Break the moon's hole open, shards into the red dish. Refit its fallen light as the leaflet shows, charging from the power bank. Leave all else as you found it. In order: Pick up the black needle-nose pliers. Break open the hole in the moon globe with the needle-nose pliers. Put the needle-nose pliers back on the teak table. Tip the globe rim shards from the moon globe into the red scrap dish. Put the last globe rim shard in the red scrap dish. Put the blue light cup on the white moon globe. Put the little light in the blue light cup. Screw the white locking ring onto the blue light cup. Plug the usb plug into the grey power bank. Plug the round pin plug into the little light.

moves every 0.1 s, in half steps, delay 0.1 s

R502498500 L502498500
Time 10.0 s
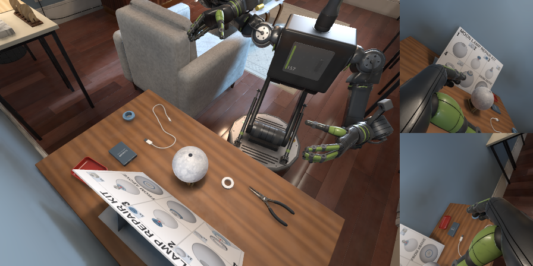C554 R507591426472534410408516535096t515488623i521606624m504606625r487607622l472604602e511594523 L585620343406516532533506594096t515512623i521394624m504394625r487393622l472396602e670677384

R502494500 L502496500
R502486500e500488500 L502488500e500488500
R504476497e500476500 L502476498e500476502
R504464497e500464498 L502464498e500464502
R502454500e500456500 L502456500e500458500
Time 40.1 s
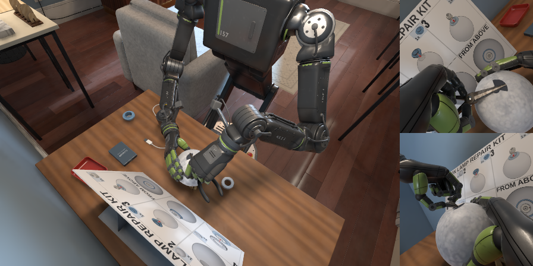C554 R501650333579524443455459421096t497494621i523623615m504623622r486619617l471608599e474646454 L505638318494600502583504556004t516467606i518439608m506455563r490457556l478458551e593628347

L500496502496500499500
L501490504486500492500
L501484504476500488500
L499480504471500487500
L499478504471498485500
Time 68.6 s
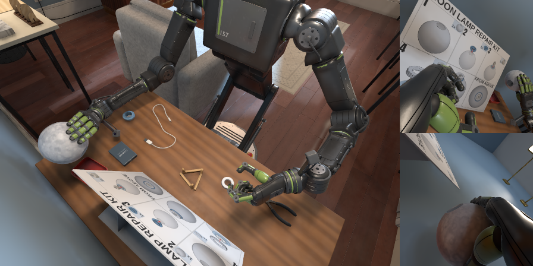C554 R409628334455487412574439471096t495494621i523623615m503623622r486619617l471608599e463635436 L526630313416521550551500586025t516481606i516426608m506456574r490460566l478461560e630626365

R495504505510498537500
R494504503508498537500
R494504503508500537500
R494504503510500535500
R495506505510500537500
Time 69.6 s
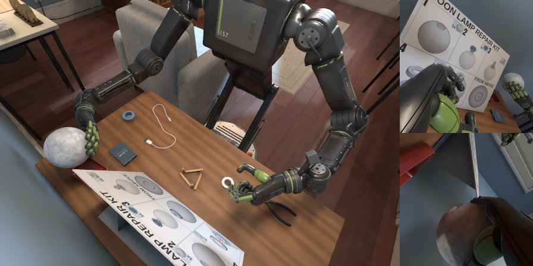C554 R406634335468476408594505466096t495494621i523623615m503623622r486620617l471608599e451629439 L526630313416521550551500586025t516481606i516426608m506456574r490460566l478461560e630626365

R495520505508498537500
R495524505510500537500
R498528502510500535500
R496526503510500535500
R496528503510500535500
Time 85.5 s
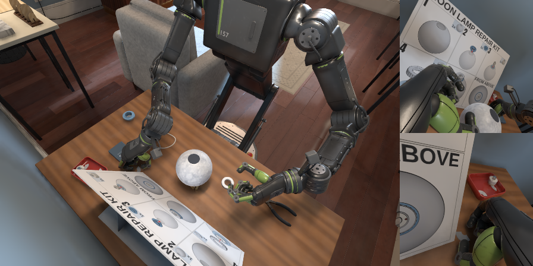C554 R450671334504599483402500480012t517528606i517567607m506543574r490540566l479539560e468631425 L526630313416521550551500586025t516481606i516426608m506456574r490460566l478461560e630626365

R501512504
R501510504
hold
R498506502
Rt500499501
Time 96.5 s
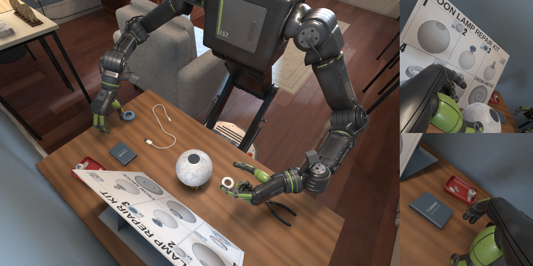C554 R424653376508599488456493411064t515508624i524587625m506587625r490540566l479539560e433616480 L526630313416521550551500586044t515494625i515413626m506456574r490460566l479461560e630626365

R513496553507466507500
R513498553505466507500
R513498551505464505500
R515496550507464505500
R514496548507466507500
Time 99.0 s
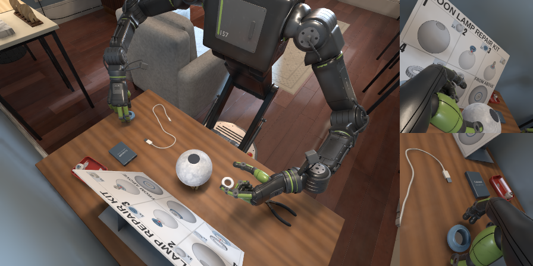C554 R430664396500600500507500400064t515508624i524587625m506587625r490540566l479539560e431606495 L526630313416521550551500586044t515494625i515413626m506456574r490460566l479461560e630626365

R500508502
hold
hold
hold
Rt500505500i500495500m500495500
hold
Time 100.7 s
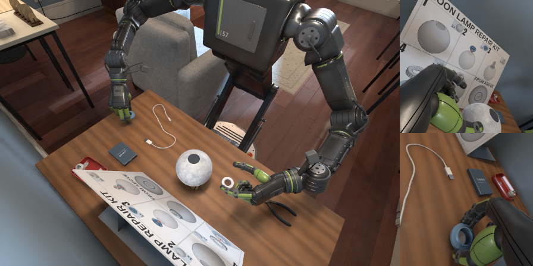C554 R430666396500600499507499400043t515517624i524575626m506575625r490540564l479539558e432606495 L526630313416521550551500586044t515494625i515413626m506456574r490460566l479461560e630626365

Rt502521496i499489498m500488497r500500497
Rr500500497l500500498
Rr500500497l500500498
Rr500500497l500500498
hold
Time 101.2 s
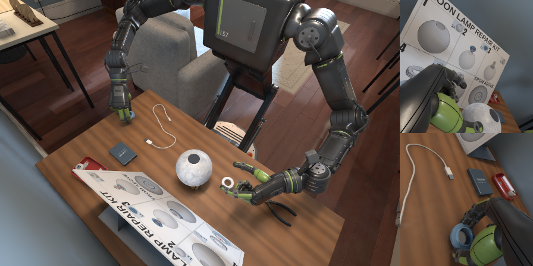C554 R430666396500600499507499400042t516517624i524574625m506575625r490540560l479539554e432606495 L526630313416521550551500586044t515494625i515413626m506456574r490460566l479461560e630626365

R502492500r500501498l500501498
R502482500
R507464495
R520446484r499501499l500501499
R532430472
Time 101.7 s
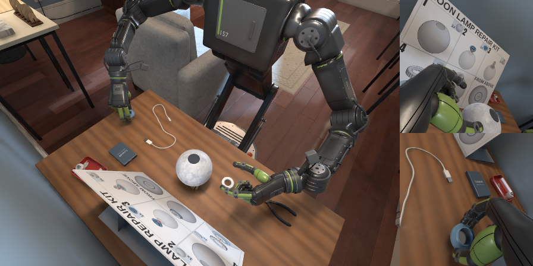C554 R431661395500600499507499400042t516517624i524574625m506575625r491541558l479540552e431605494 L526630313416521550551500586044t515494625i515413626m506456574r490460566l479461560e630626365

R543420464
R550420459r500501499l500501499
R555426454
R558436447
R561448443
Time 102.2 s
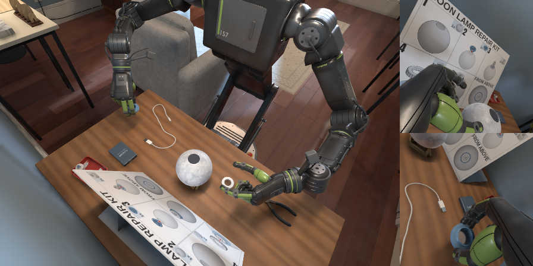C554 R444641384500600499507499400042t516517624i524574625m506574625r490542556l478542551e428609480 L526630313416521550551500586044t515494625i515413626m506456574r490460566l479461560e630626365

R566460438
R572470435
R574474433
R573476431
R575476430500500502500
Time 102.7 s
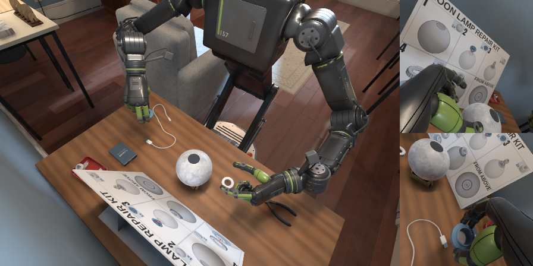C554 R462632367500600500507500400042t516517624i524574625m506574625r490542556l478542551e432614452 L526630313416521550551500586044t515494625i515413626m506456574r490460566l479461560e630626365

R573478431
R573478431
R573482431
R574484433
R574488433
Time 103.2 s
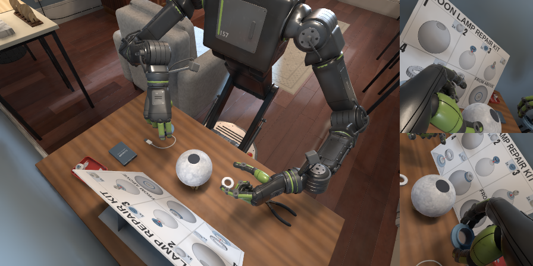C554 R482627347500600501507501400042t516517624i524574625m506574625r490542556l478542551e444613426 L526630313416521550551500586044t515494625i515413626m506456574r490460566l479461560e630626365

R572492433
R566496438e552482436
R554500450e543484452
R535502468
R520504484
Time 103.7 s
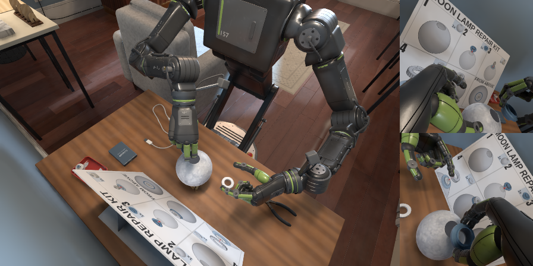C554 R500627331500600501507501400042t516517624i524574625m506574625r490542556l478542551e456609411 L526630313416521550551500586044t515494625i515413626m506456574r490460566l479461560e630626365

hold
hold
hold
hold
hold
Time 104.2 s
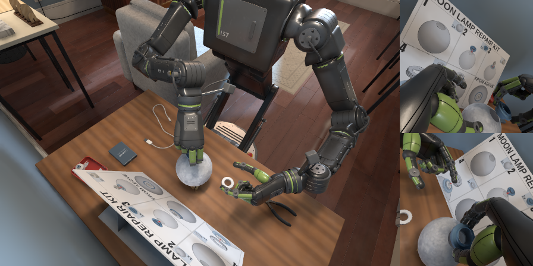C554 R501627329500600500507500400042t516517624i524574625m506574625r490542556l478542551e457609410 L526630313416521550551500586044t515494625i515413626m506456574r490460566l479461560e630626365

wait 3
R498502502497500496500
R496506503497500494500
R496510503499500494500
R498508502499500494500
hold
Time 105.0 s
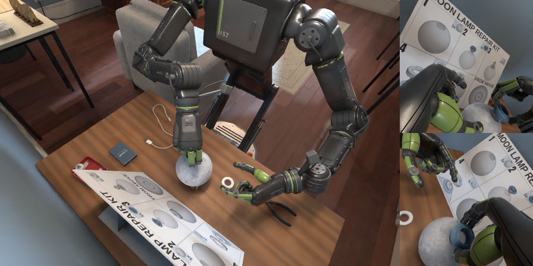C554 R501629329504600499507499400042t516517624i524574625m506574625r490542556l478542551e457611412 L526630313416521550551500586044t515494625i515413626m506456574r490460566l479461560e630626365

R500500502498500498500
R500502502
R500508502
R500512502
R500512502
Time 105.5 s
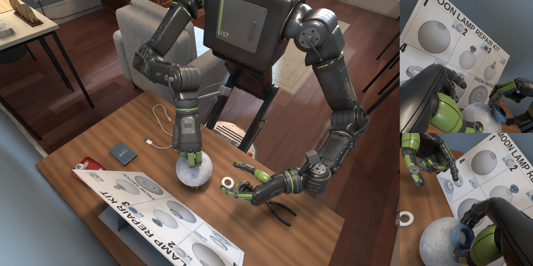C554 R501631329505600498507498400042t516517624i524574625m506574625r490542556l478542551e457613413 L526630313416521550551500586044t515494625i515413626m506456574r490460566l479461560e630626365

R500510502
R501508504
R499506504
hold
hold
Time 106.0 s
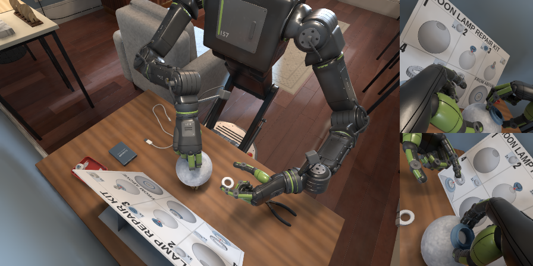C554 R501634329505600498507498400042t516517624i524574625m506575625r490542556l478542551e457614414 L526630313416521550551500586044t515494625i515413626m506456574r490460566l479461560e630626365

Rt501516497i499492499m500492498r500501500
Rt500506500i500497500m500497500
Rt500499500i500501500m500501500r500499500
Rt500497500i500503500m500503500r500499500
Rt500495500i500505500m500505500
R500498502t500495500i500507500m500506500r500499504l500498504
Rt500498500i500505500m500504500l500499503
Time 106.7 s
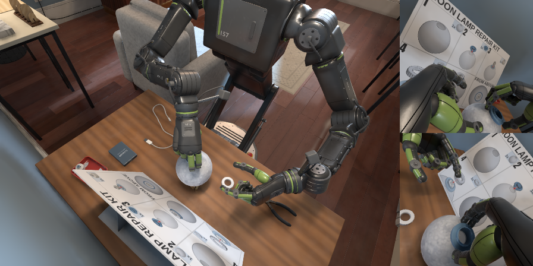C554 R501634329505600498507498400051t515513625i524578626m506579626r490542556l478542551e457614414 L526630313416521550551500586044t515494625i515413626m506456574r490460566l479461560e630626365

Ri500502500r500499507l501498505
Rt500501500l500499502
Rr500500504l500500502
Rr500500502l500500502
R498486502r500500502
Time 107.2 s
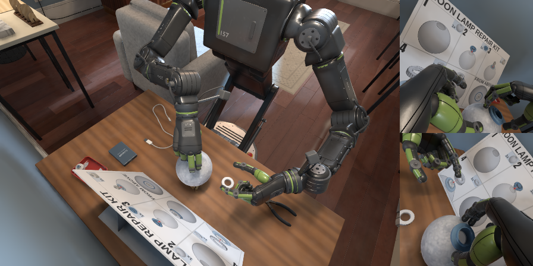C554 R501634329505600498507498400055t515512625i524581626m506582626r490540564l478540556e457614414 L526630313416521550551500586044t515494625i515413626m506456574r490460566l479461560e630626365

R498476502
R499472504l500500502
R499474504
R500482502
R500492502l501500501
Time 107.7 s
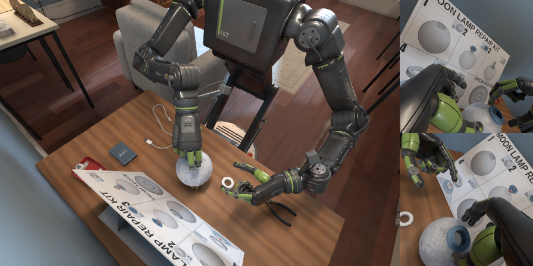C554 R501628329505600498507498400055t515512625i524581626m506582626r490540566l478540559e457611412 L526630313416521550551500586044t515494625i515413626m506456574r490460566l479461560e630626365

hold
hold
R498500502t500512500i500488500m500488500l500499500
R496502501500500502500
Rt500512500i500487500m500487500
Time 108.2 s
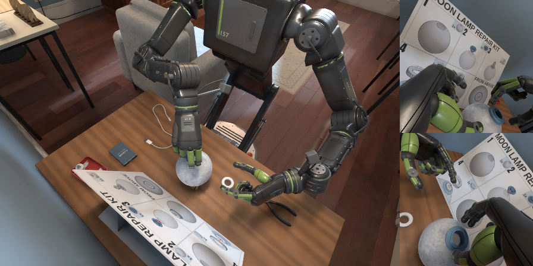C554 R500629329504600498507498400037t515520625i524572626m506573626r490540566l479539559e457611412 L526630313416521550551500586044t515494625i515413626m506456574r490460566l479461560e630626365

Rt500511500
Rt500504500i500493500m500494500
Rt500504500m500496500
Rt500503499i499496499m500497499
Rt500510497i499495498m500495498r500500498l500501498
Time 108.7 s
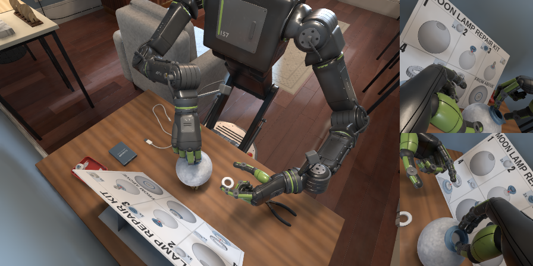C554 R500629329504600499507498400018t515530625i524562626m506564626r490540566l479539559e457611412 L526630313416521550551500586044t515494625i515413626m506456574r490460566l479461560e630626365

Rt500501500i500501500m500499500r500500501l501500500
Rr500500501l500500501
hold
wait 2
R501504504
R501510506
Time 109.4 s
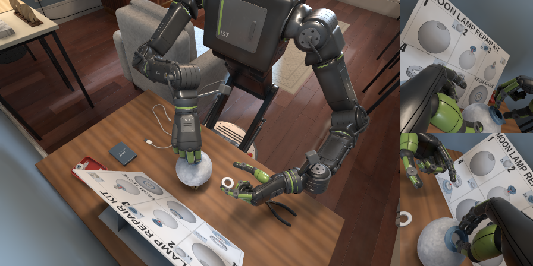C554 R500629329504600498507498400017t515531625i524563626m506562625r490540566l478539560e457611412 L526630313416521550551500586044t515494625i515413626m506456574r490460566l479461560e630626365

R501514506
R499516504
R499520506
R499524506m500502501
R499524506t500501500
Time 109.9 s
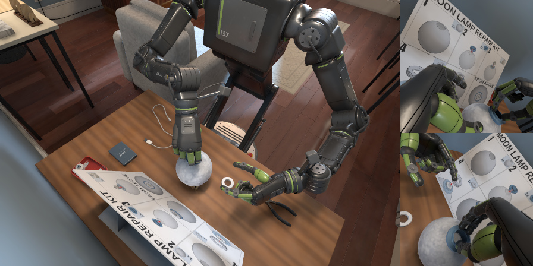C554 R501631329504600497507497400017t515530625i524563626m506562624r490540566l478539560e457613413 L526630313416521550551500586044t515494625i515413626m506456574r490460566l479461560e630626365

Rm500502502
Ri500499500
R499522504m500502503
hold
Rm501503504
R499520506
R499510506
R497494505t500502499m500504504
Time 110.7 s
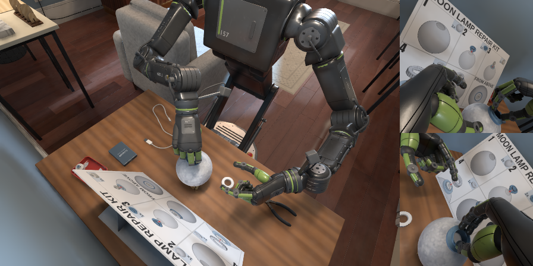C554 R501631329503600497507497400017t515530625i524563626m506561624r490540566l478539560e457612413 L526630313416521550551500586044t515494625i515413626m506456574r490460566l479461560e630626365

R496470503m500505503
R496448503t499500500m500504502
R499442504m500499499
R499454504m500497498
R499474504
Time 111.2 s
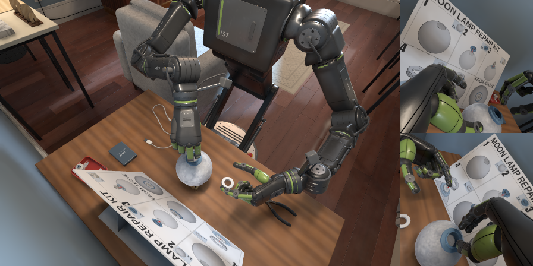C554 R500621329504600498507498400018t515531624i524562626m506565627r490540566l478539560e456607410 L526630313416521550551500586044t515494625i515413626m506456574r490460566l479461560e630626365

Rt501500500
R500498502
hold
Ri500501500
Rt500495501i500507501m499496497
Rt499482503i498521503m499485485
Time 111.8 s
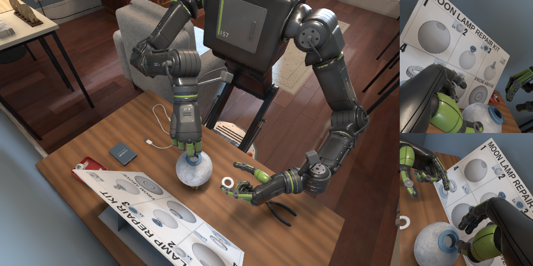C554 R500619329504600499507498400017t515531624i524563626m506563626r490540566l478539560e456606409 L526630313416521550551500586044t515494625i515413626m506456574r490460566l479461560e630626365

Rt500471502i496532501m499480466
Rt500464498i494530498m500488460
Rt501474495i495522495m501496467
Rt500485496i495511496
Rm500500493
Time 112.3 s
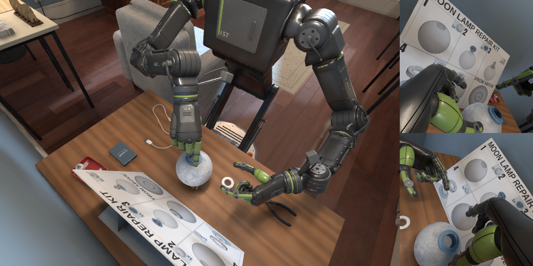C554 R500619329504600499507498400067t515491624i518601625m506544578r490540566l478539560e456606409 L526630313416521550551500586044t515494625i515413626m506456574r490460566l479461560e630626365

Rm500500498
R498498502t500504501i499499500
R489500506500502500500t500517501i500489500
R474502513500504498500
R449506523499508496500t500513500i500492499
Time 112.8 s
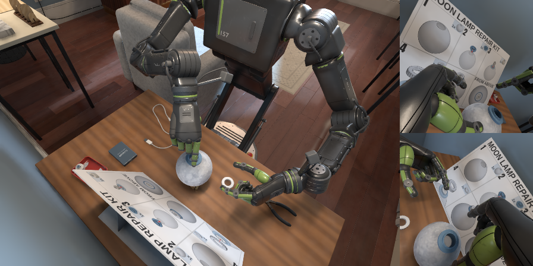C554 R499619329504600499506498400054t515499625i515593627m506543575r490540566l478539560e455607411 L526630313416521550551500586044t515494625i515413626m506456574r490460566l479461560e630626365

R424512531499512494500t500512500i500491499
R407516536499516492500t500514500i500488500e449516559
R399516540499518492500t500513500i500488500
R397516540499518492500t500501500i500498500
R397518540499516492500t500505499i500493499m500500498r500500499l501500499
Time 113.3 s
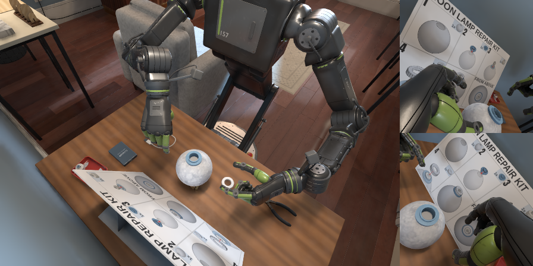C554 R476623338510599496492497400027t515518624i515578625m506543575r490540566l478539560e442612427 L526630313416521550551500586044t515494625i515413626m506456574r490460566l479461560e630626365

R399518538499516492500t500501500i500495500m500500499r499500500l501500500
R400518533499518492500t500503500i500496500
R399524525499518492500t500502500i500498500m500500501
R401530515499518492500t501510498i501490498m500500499r500500498l500500498
R403536502499518494500t500501500i500499500m500500501r501500500l500500499
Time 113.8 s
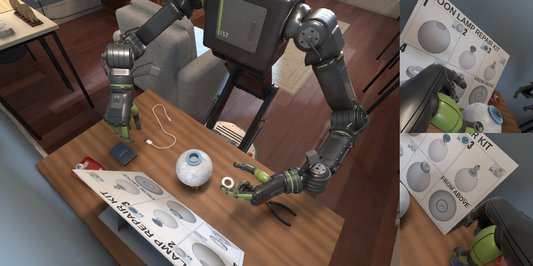C554 R449630345517598493476497403022t515521624i515573625m506543574r490540566l479539560e435614442 L526630313416521550551500586044t515494625i515413626m506456574r490460566l479461560e630626365

R407542492499516494500t500506499i500494499m500500499r500500499
R406546484497518492500t499496501i499504501m500500501r500500501l500500501
R405548478497518492500
R407550477499518494500
R408550475497518494500
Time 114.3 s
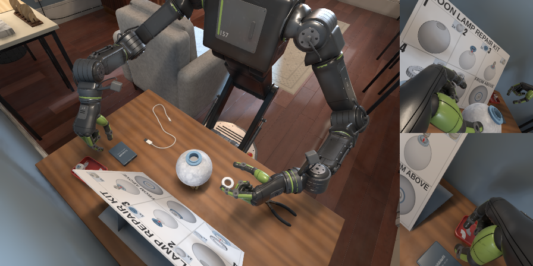C554 R423642341522597489461499408020t515522624i515571625m506543574r490540566l478539559e436614441 L526630313416521550551500586044t515494625i515413626m506456574r490460566l479461560e630626365

R410548475497518494500
R415544476497516494500
R432534481497514496500
R455522487498510498500
R479508494
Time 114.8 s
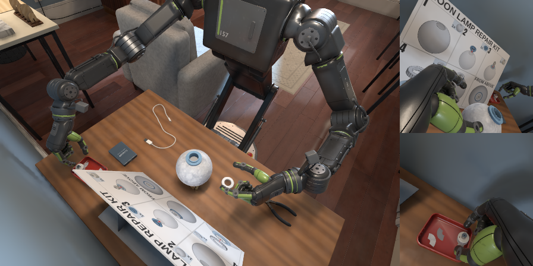C554 R401654335526595484448500415021t515522624i515572625m506543574r490540566l478539559e438608429 L526630313416521550551500586044t515494625i515413626m506456574r490460566l479461560e630626365

R494500499
hold
R500498502500500500500
hold
hold
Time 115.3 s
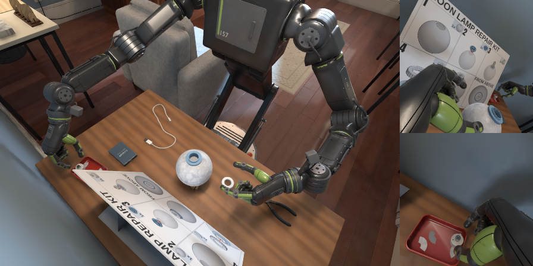C554 R399655334526595484447500415021t515522624i515572625m506543574r490540566l478539559e439607428 L526630313416521550551500586044t515494625i515413626m506456574r490460566l479461560e630626365

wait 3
R502496502
hold
hold
R502510502t500502500i500498500 L490502510
R502522502t501505499i501496499 L475506520500500498500
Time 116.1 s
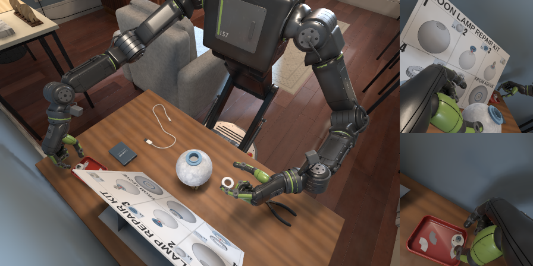C554 R400655334526595484447500415021t515522624i515572625m506543574r490540566l478539559e439607427 L526630313416521550551500586044t515494625i515413626m506456574r490460566l479461560e630626366

R502528502t500501500i500500501 L458508529
R500530502t501506499i501494499m500500499r500500499l501500499 L449510535501500496500
R500526502t501511498i501489498m500500497r500500497l501500497 L446512540501500496500
R500518502t500498501i499501500m500500501r500500501l501500500 L448512539499498496500
R500508502r500500501l500500501 L448512539499498496500
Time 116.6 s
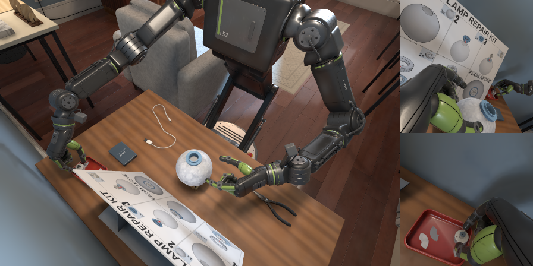C554 R400663334526595484447500415007t516531623i516563624m506543572r490540564l479539558e441608425 L514634322417523551552498586044t515494625i515413626m506456574r490460566l479461560e627627364

L451510535499500496500
R503500506i500504500 L460510527
R503500508i500502500 L471506521
R503500508 L478504516
R503500508 L484502513
